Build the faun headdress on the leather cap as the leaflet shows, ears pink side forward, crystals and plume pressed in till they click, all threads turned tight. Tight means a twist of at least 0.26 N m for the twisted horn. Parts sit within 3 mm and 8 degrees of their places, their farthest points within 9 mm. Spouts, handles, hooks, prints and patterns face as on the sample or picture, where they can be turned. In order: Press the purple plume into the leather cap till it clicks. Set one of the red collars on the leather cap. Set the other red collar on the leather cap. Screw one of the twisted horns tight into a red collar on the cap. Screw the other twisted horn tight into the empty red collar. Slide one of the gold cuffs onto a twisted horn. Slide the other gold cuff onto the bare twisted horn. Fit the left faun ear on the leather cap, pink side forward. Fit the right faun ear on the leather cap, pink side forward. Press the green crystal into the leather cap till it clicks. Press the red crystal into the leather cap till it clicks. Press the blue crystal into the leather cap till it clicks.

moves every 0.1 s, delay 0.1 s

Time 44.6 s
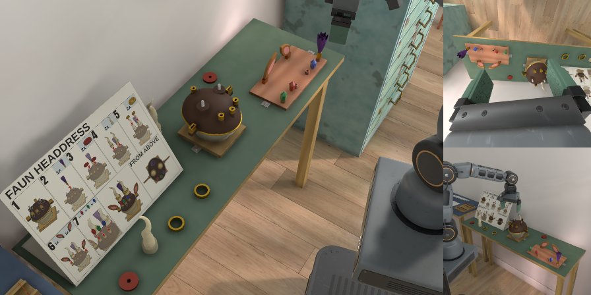C550 R567693498500600500468500405094e607628424

hold
B504500499
B515500498
B528500495
B541500493
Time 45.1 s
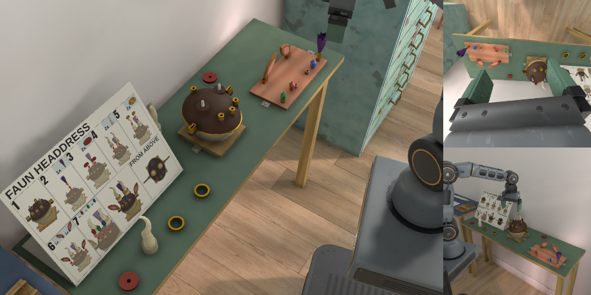C550 R564693499500600500468500405094e604628424

B551499490
B557499489
B558499491
B556500493
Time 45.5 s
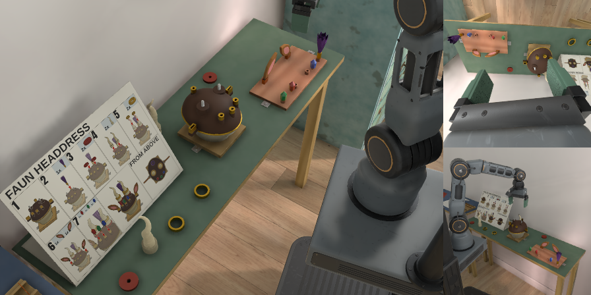C550 R544694509500600500465500406094e585628432

B551500492
B544500492
B533500493
B519500497
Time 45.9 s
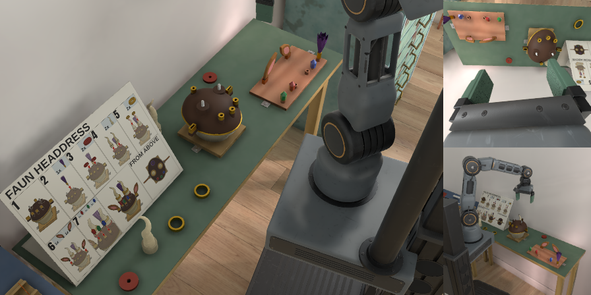C550 R525694519501600500463500407094e561628442

hold
hold
hold
hold
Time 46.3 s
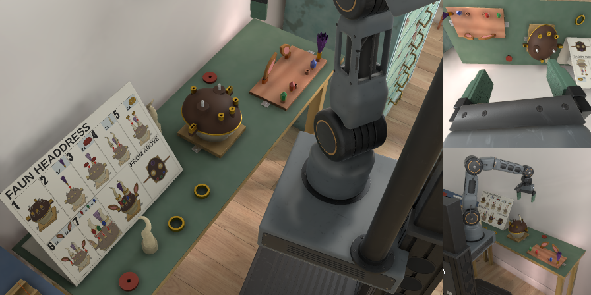C550 R525693519500600500463500407094e560628443

hold
hold
R508505509500499500500
R516511519500497500460
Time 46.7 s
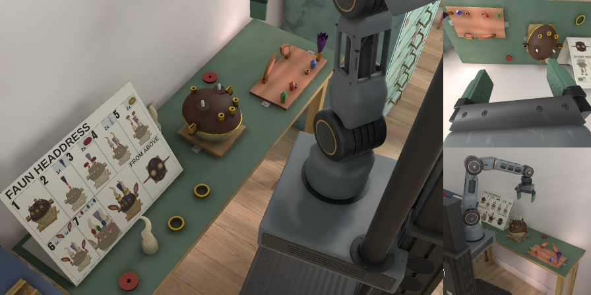C550 R525694520500600500463500407094e560628443

R524521528500492500500
R530529534500488500500
R533534537500486500500
R533536537501484500500
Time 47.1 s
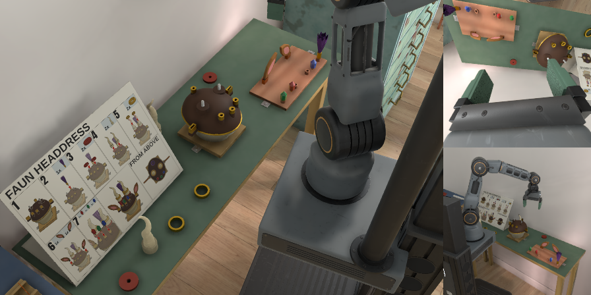C550 R536704533500600499476499403090e559630452

R532537536501484500500
R532537536501484499500
R532538537501485499500
R532539536501485500500
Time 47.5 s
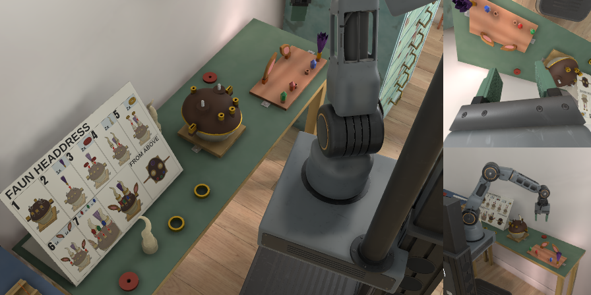C550 R551721549500600499501499400054e560637469

R531540536501484500500
R531540535501484500500
R530541535501484500500
R530541534501484500500
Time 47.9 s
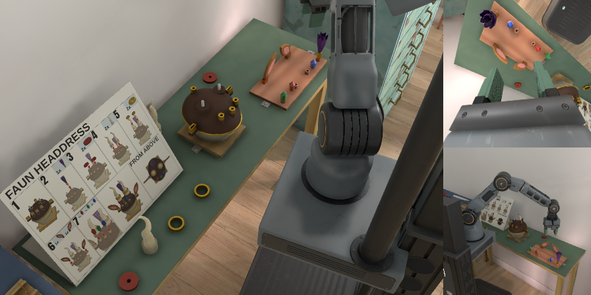C550 R565739565500600500524500403054e565649486

R527540531501486499500
R523537527501489499500
R515528519500493500500
R509519510500497500500
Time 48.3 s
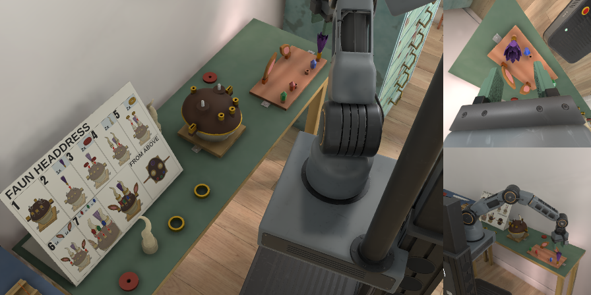C550 R576756577500600499542500409054e570667499

R503509504
hold
hold
R500500500
R500502500
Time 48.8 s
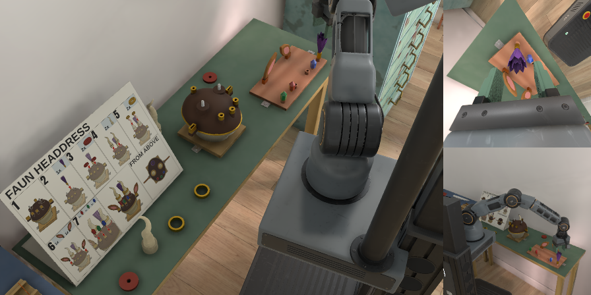C550 R577759579500600500544500410054e571672502

R500512500
R501523500
R501531501
R501532501501499500492
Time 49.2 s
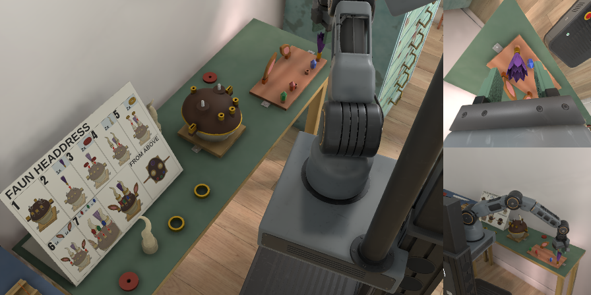C550 R577766579500600500544500410054e571675503

R500525500
R500516500
R500507500
R500502500
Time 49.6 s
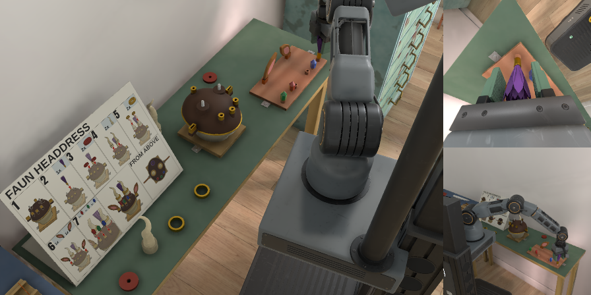C550 R577776579500600500544500410046e572682506

hold
R500500500500500500460
R500500500500500500460
R500500499500500500463
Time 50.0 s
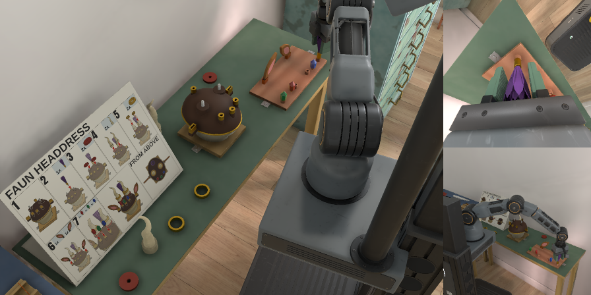C550 R577776579500600500544500410032e572682506

hold
R500500500
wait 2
R499490499
R496480497
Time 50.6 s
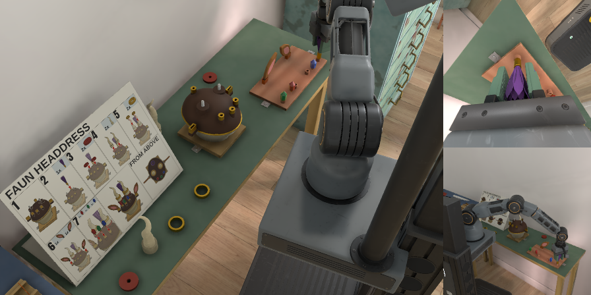C550 R577776579500600500544500410029e572681505

R483475489
R470475480499498500500
R460475473500497500500
R455476468500497500500
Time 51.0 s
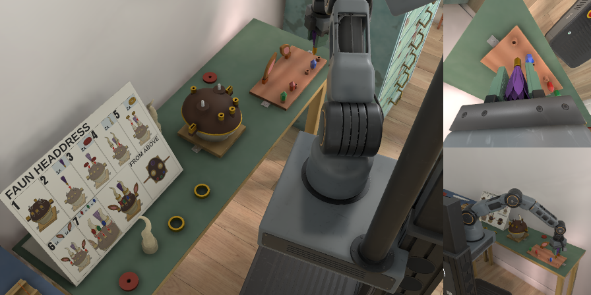C550 R570767574500600500545500411029e568671502

R453477467499496500500
R452478467499495501500
R452480467499496501500
R451481467500496500500
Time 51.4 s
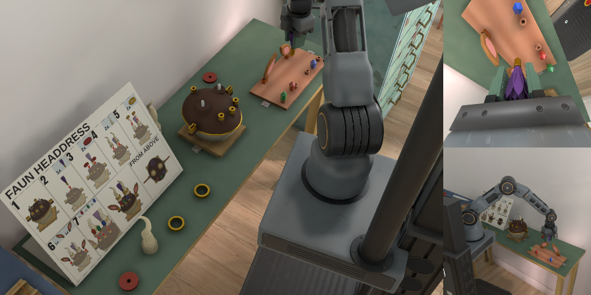C550 R550756560500600501551501414029e558655491

R451481467500496500500
R451481467499496500500
R451482467499496500500
R451483467499496501500
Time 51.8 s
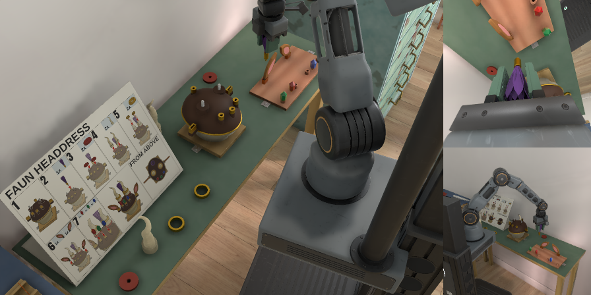C550 R528748545500600501556501417029e550646480

R451484467499496501500
R451484467500496500500
R450485466500496500500
R451487467499496501500
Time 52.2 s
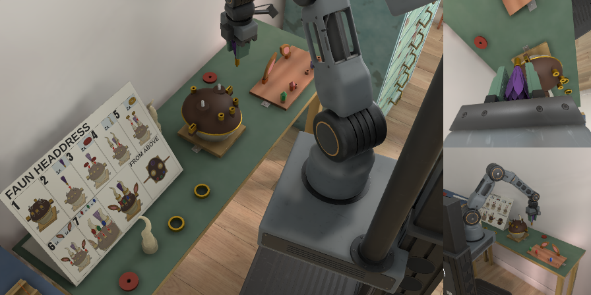C550 R506740530500600501561500421029e543641470

R454489470499496501500
R458492473500497500500
R469498480
R481502488
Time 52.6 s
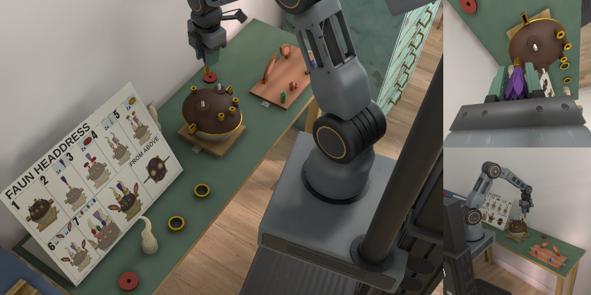C550 R486735516500600501565500424029e536640463

R492503495499499501500
hold
R500500500500500500500
hold
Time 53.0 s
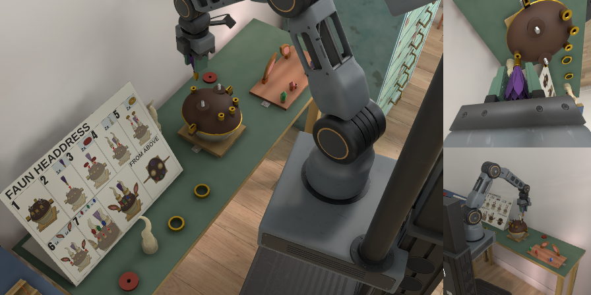C550 R481736513499600500566500425029e534641462

hold
R496509498
R492517495
R492518496
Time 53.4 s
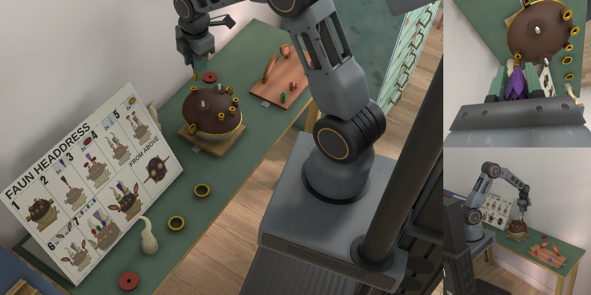C550 R481738512500600500566500425029e533641463

R497515498501500500500
R500513500
R499512500
R499511500
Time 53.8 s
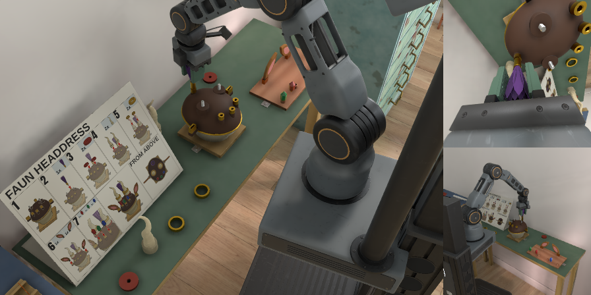C550 R479745511500600501566501425029e530644464

R499515500
hold
hold
R499512500
R499509500
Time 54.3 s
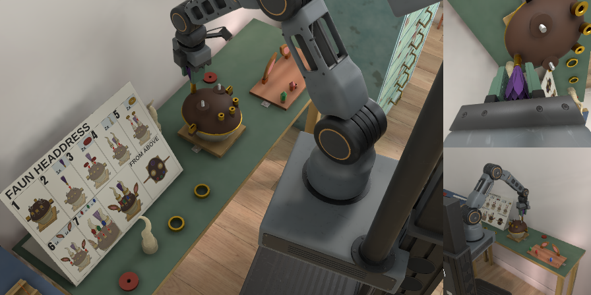C550 R479745511500600501566501425029e529644465

R499508500
hold
hold
R499503500
R499499500
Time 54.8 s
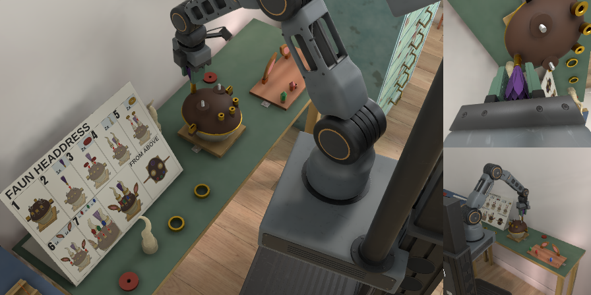C550 R479745511500600501566501425029e530644464

R499498500
hold
hold
R499499500
hold
hold
R499499500500500500516
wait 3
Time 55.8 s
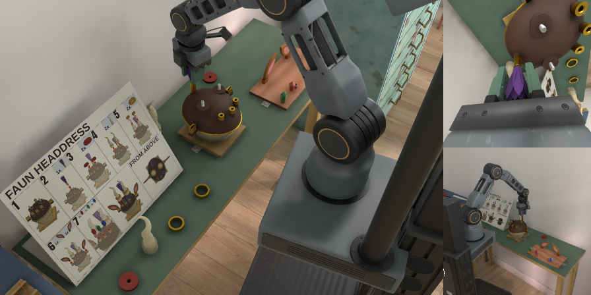C550 R479745511500600501566501425033e530644464

hold
hold
hold
hold
R500488500
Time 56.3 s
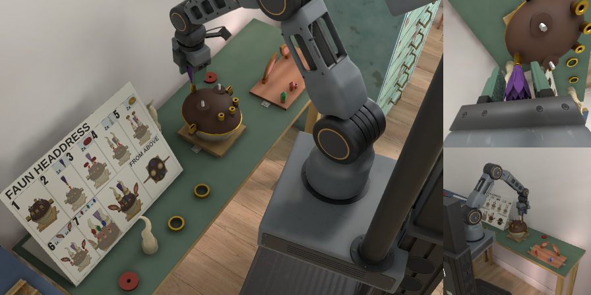C550 R479745511500600501566501425045e530644464

R500475500
R501463502
R502460507500500500517
R505471521
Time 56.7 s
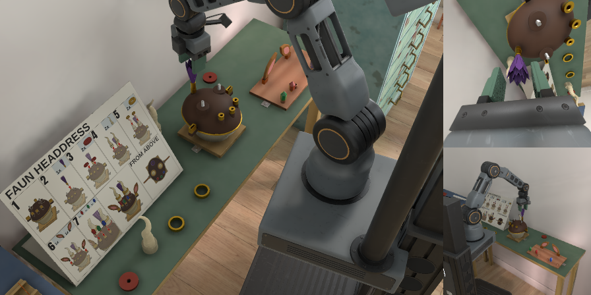C550 R479732512500600501566501425045e533641461

R507490535
R509510546499502500500
R510524550500504500500
R510533549500506500500
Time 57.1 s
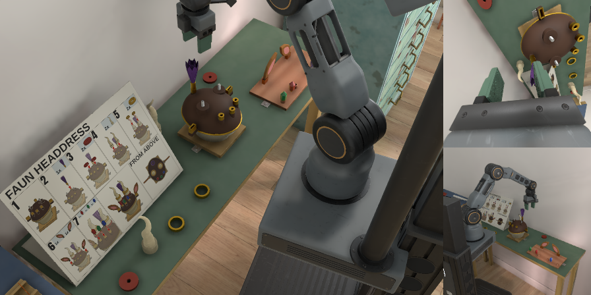C550 R482730528500600500564500423057e534643467

R510539546500508500500
R509544542500508500500
R508547538501508500500
R506551533501508500500
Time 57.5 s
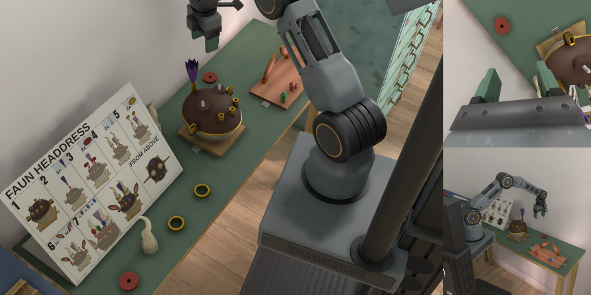C550 R486748548500600500555500417062e530658483

R505553527500508500500
R504551520500507500500
R502547513501505500500
R501536507
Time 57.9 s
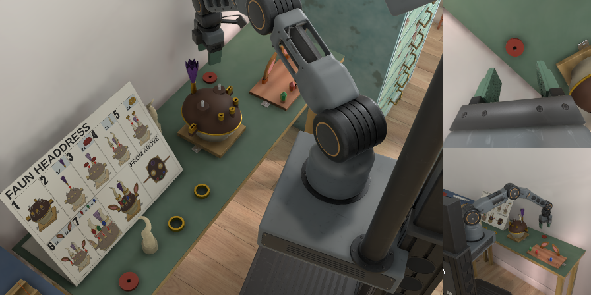C550 R489770559500600499546499411062e528677494

R500523503
R500511500
hold
hold
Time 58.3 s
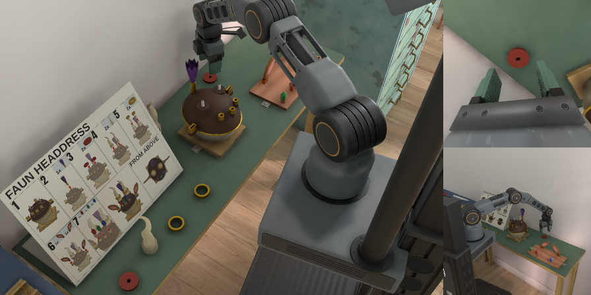C550 R489779560500600500545500410062e527685497

hold
R499510500
R499519500
R499525499500501500500
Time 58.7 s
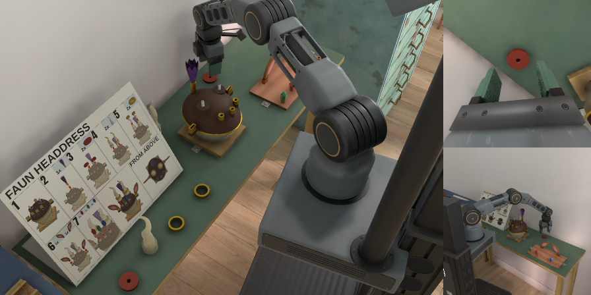C550 R489782560500600500545500410062e526686497

R499524499500501501492
R500520499
R500513500500500500500
R500506500
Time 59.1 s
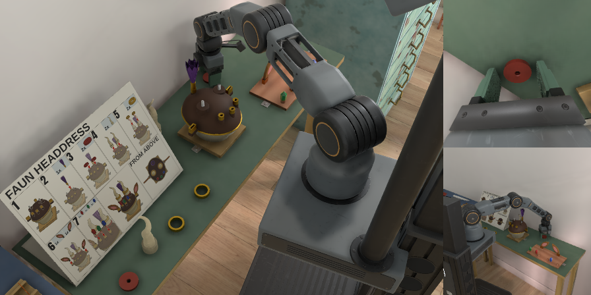C550 R488791559500600500544500410062e526694498

hold
hold
R500499500500500500460
R500500500500500500460
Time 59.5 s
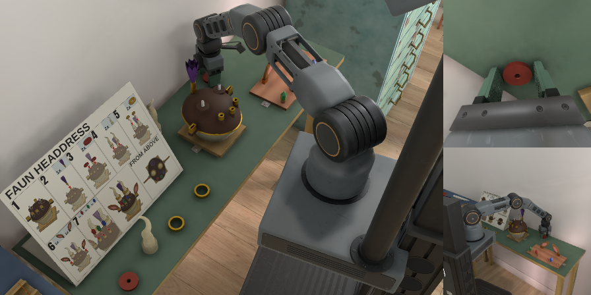C550 R488792559500600500544500410045e526695499

R500500500500500500460
R500500500500500500490
R500500500500500500490
R500500500500500500490
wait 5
R501486499
R502471495
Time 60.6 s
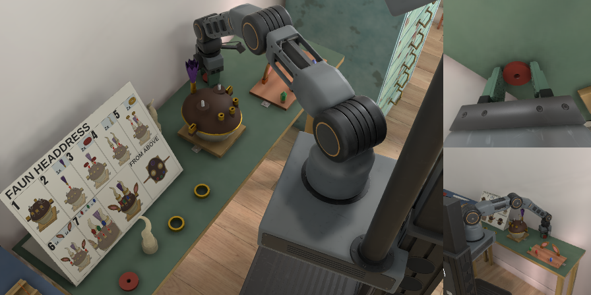C550 R489792559500600500544500410044e526695499

R505458484
R508451472
R510450462
R511454454
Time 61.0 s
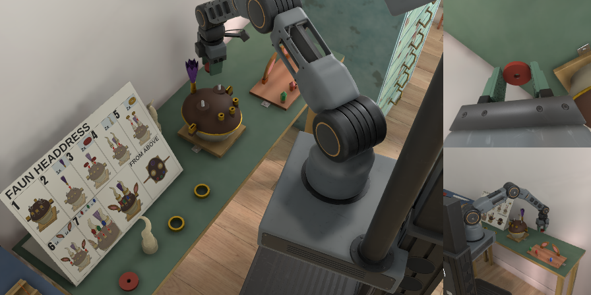C550 R492770548499600501544501410044e529668490

R510458449
R508462447
R505465445
R501467443
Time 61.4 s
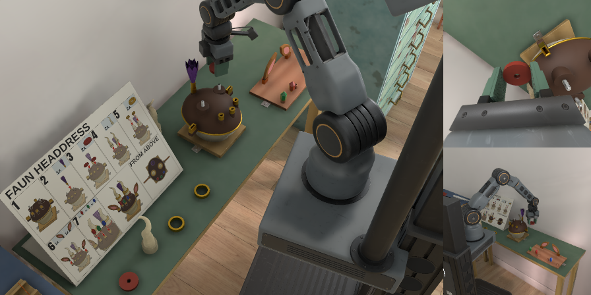C550 R495754529499600501544501410044e533651478

R496470442
R490475443
R482486450
R477498460
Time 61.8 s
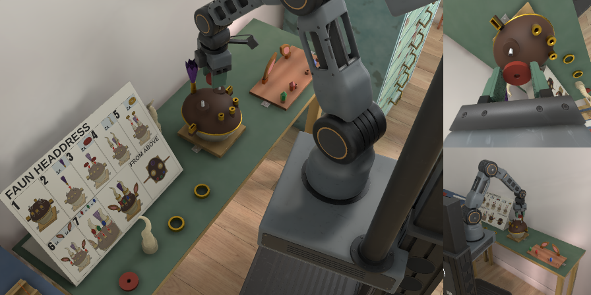C550 R491741501500600501544501410044e539636456

R482510476
R490515490
R495511498
hold
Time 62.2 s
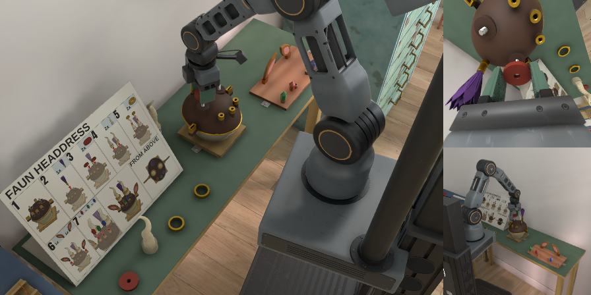C550 R486746495500600500544500410044e535637455

hold
hold
R500507500
R500515500
R499516500
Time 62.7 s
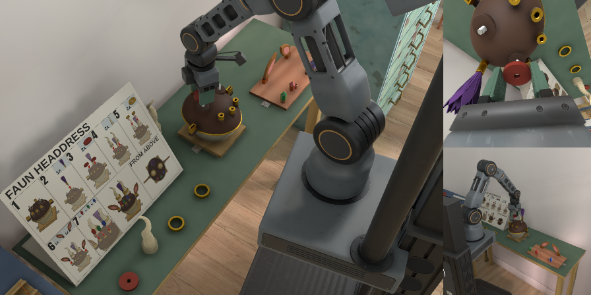C550 R486748495500600500544500410044e533639457

R500514500
R500512500
R500511500
R500506500
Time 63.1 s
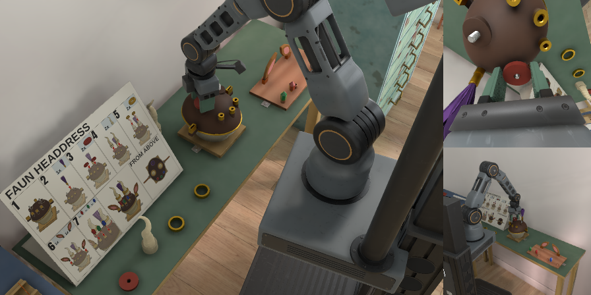C550 R486754495500600500544500410044e531641459

hold
hold
R500501500500500499511
hold
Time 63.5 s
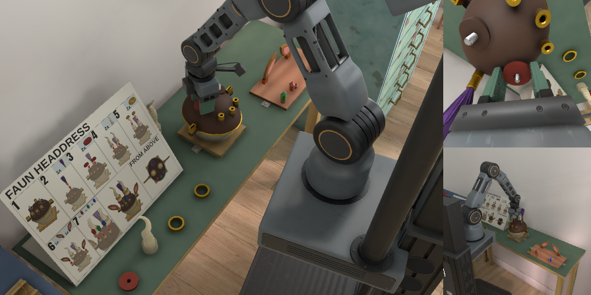C550 R486755495500600500544500410044e530641460

hold
hold
hold
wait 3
R500488499
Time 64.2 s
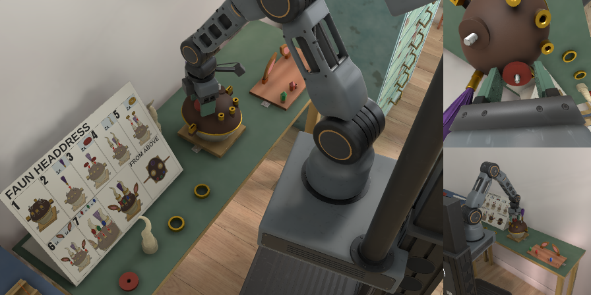C550 R485756495501600500544500410055e530641460

R498475495500500500507
R492469479
R486470463
R482475452
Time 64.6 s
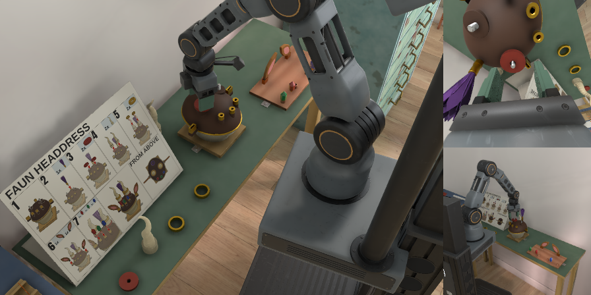C550 R484746491500600500544500410055e534637454

R480481446
R478487443
R478492442
R478496442
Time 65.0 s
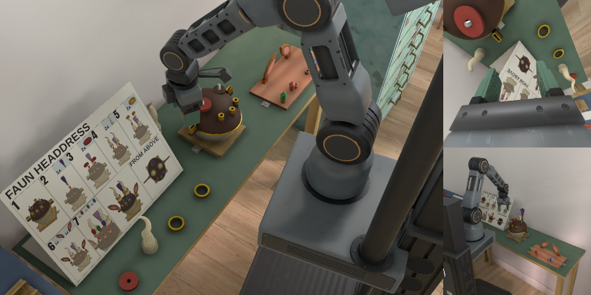C550 R474737464501600501544500410062e536633441

R477499442
R477502441
R477505441
R477508442
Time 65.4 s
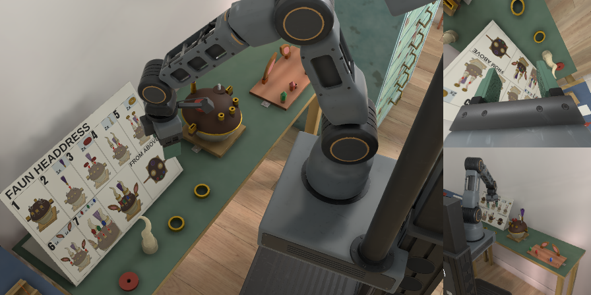C550 R465736441501600501544500410062e533634435

R477512443
R478517444
R478522445
R479528447
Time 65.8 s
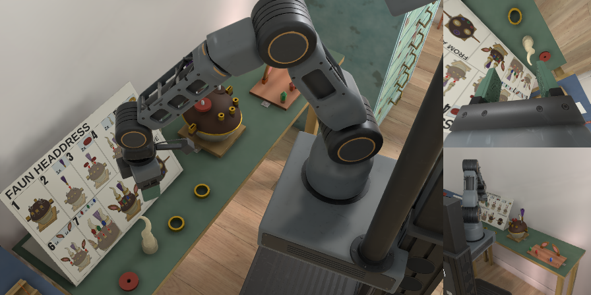C550 R456741416501600501544500410062e523640426

R480534450
R482542456
R485548464
R489551474
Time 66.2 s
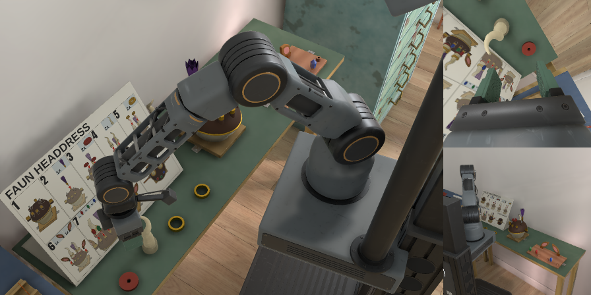C550 R447756394501600501544500410062e510652414

R493549483
R496538492
R498525498
R500513500
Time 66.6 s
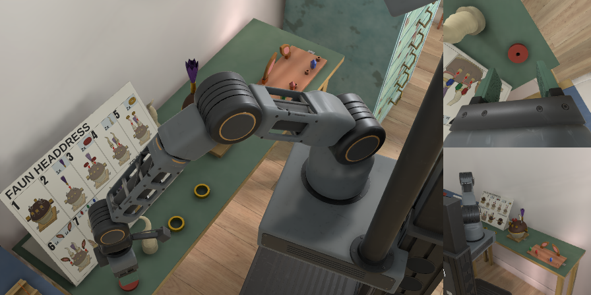C550 R444776385501600501544500410062e501666408

hold
hold
hold
R500509500
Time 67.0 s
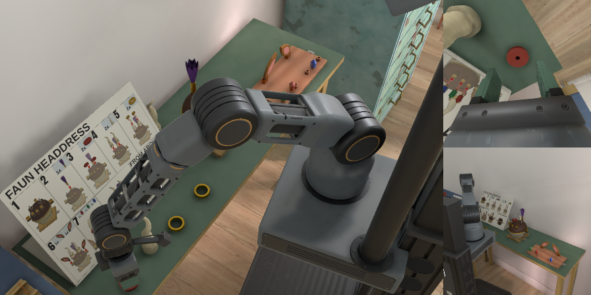C550 R444779385501600500544500410062e500668407

R501519500
R501524500500499501500
R500525500500499501492
R500519499
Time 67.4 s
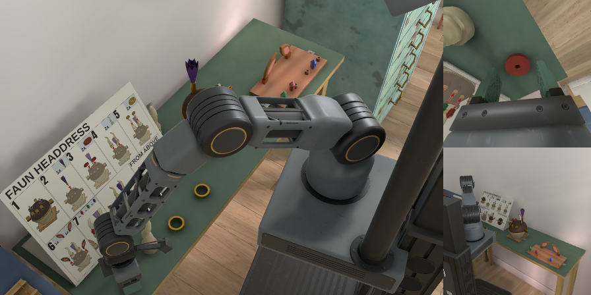C550 R445787385500600500545500411062e498673406

R500512500
R500505500
hold
hold
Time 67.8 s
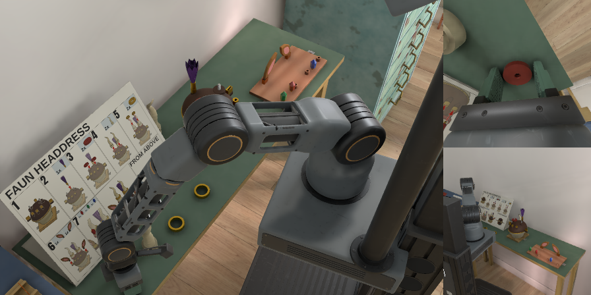C550 R445792385500600500545500411054e496677406

R500500500500500500460
R500500500500500500460
R500500500500500500460
R500500500500500500490
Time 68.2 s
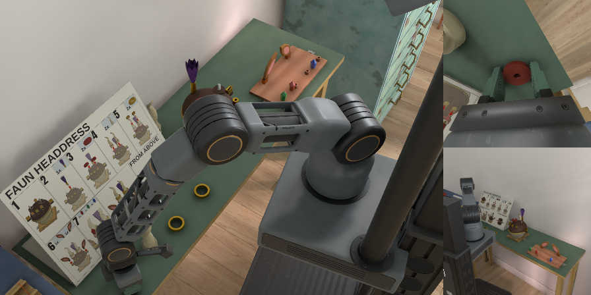C550 R445792385500600500545500411043e496677406

R500500500500500500490
R500500500500500500490
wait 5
R501488501
R501473501
R500456500
R501445501
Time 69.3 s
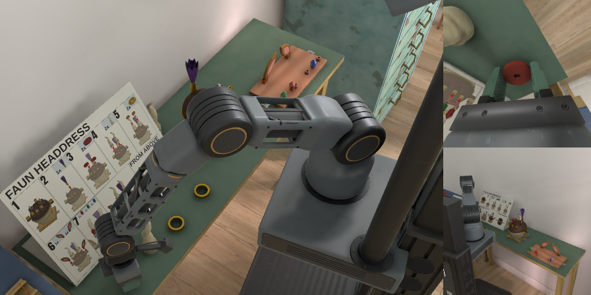C550 R445784385500600500545500411043e498673406

R505441505
R511444511
R521452523500499499500
R530462535500497499500
